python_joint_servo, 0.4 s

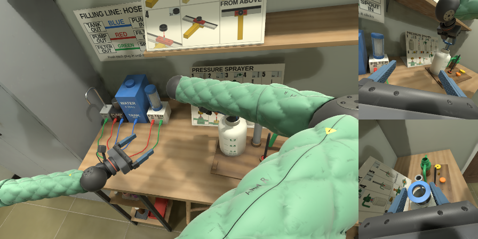R joints 79 37 -102 97 39 -113 -45, 824 -306 272, 23 -79 -56, -96 -28 -1, 58. L joints 21 40 -66 121 -44 -41 -99, 637 9 208, 88 -46 -10, -47 -88 1, 110. Torso joints 939. Base. Camera 276 -404 842, 59 35 -73, 31 -93 -19
right.servo_j([1.377, 0.653, -1.786, 1.689, 0.683, -1.976, -0.794])
right.gripper.move(0.058)
left.servo_j([0.371, 0.695, -1.147, 2.115, -0.776, -0.722, -1.724])
left.gripper.move(0.110)
torso.move(0.939)
base.move(0.000, 0.000, 0.000)

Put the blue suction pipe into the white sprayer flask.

right.servo_j([1.341, 0.629, -1.818, 1.644, 0.651, -1.954, -0.775])
right.gripper.move(0.048)
left.servo_j([0.371, 0.696, -1.147, 2.117, -0.776, -0.722, -1.724])
base.move(0.000, 0.000, 0.001)
